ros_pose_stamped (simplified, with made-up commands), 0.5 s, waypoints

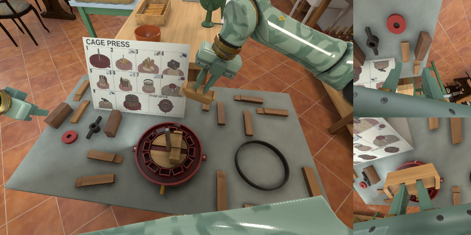R 471 -135 245, 2 32 -95, -29 -91 -31, 21. L 508 403 174, 50 0 -86, 44 86 25, 41. Base. Camera 122 -9 592, 57 -8 -82, -13 -99 0
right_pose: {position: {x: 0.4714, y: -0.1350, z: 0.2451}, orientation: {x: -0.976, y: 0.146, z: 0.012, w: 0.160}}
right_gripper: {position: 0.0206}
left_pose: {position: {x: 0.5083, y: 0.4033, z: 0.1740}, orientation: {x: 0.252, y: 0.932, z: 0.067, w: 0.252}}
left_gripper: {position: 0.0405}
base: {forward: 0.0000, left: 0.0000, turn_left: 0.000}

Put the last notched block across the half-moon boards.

right_pose: {position: {x: 0.4565, y: -0.0953, z: 0.2351}, orientation: {x: -0.992, y: -0.015, z: 0.002, w: 0.124}}
right_gripper: {position: 0.0000}
left_pose: {position: {x: 0.5354, y: 0.4236, z: 0.1413}, orientation: {x: 0.238, y: 0.952, z: 0.027, w: 0.189}}
left_gripper: {position: 0.0565}
